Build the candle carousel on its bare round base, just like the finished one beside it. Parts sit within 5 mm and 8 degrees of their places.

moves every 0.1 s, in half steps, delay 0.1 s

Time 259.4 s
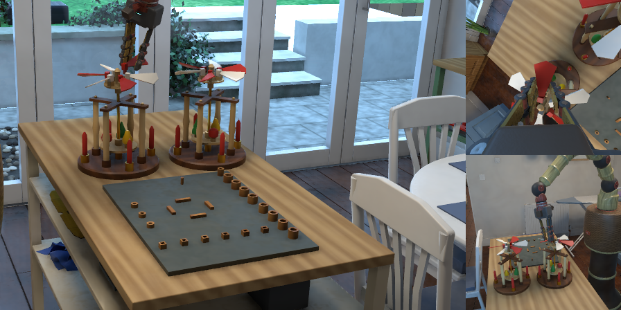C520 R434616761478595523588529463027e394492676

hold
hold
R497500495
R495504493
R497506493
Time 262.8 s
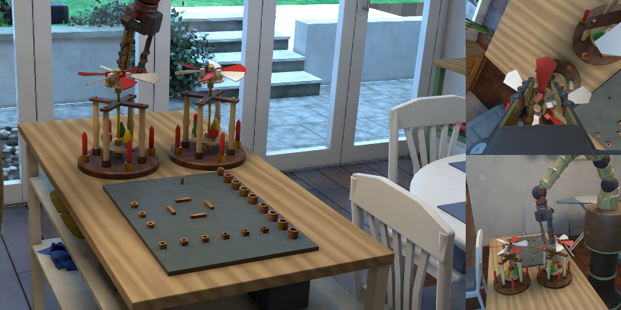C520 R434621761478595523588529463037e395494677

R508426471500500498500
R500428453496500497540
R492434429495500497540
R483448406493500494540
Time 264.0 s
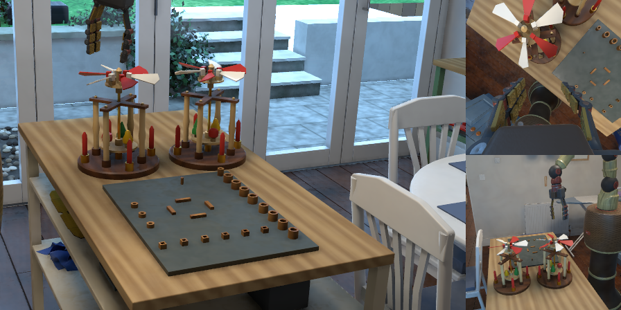C520 R425600710490599511591514460082e375466646

R465504384488500491500
R467510385488500491500
R468516391489500492500
R470522400489500494500
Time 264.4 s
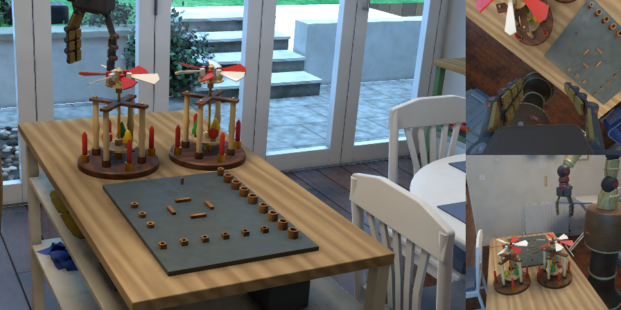C520 R419602688496600505591505460090e366461634

R478526422491500494500
R486528448
R494520472
R498506489
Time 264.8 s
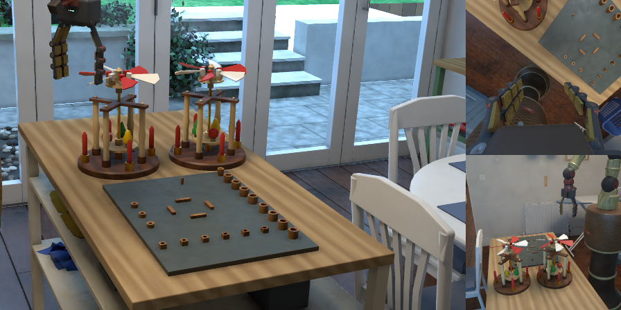C520 R415607674500600501592500460090e361460629

hold
hold
hold
hold
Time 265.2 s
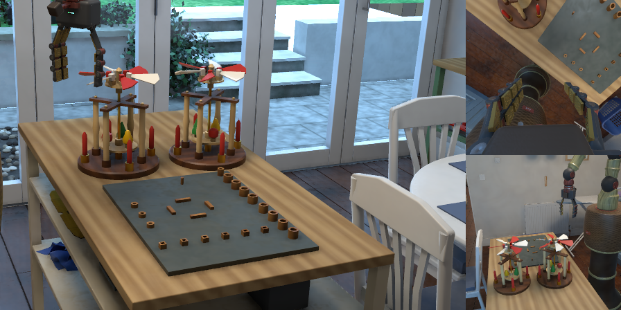C520 R415608674500600500592500460090e362460629

hold
hold
hold
hold
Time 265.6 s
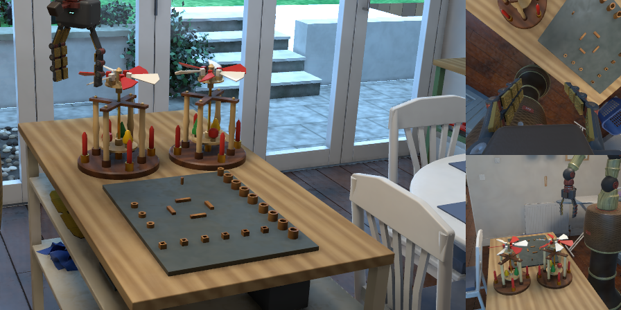C520 R415608674500600500592500460090e362460629

hold
hold
hold
hold
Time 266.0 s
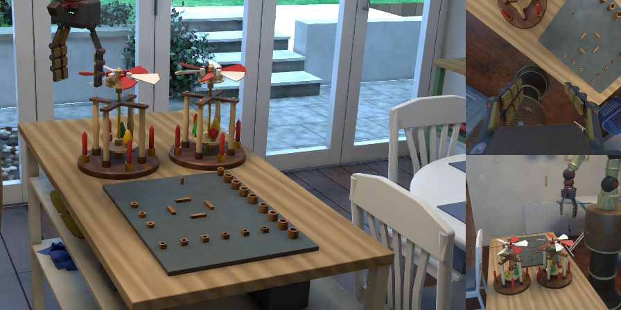C520 R415608674500600500592500460090e362460629

done
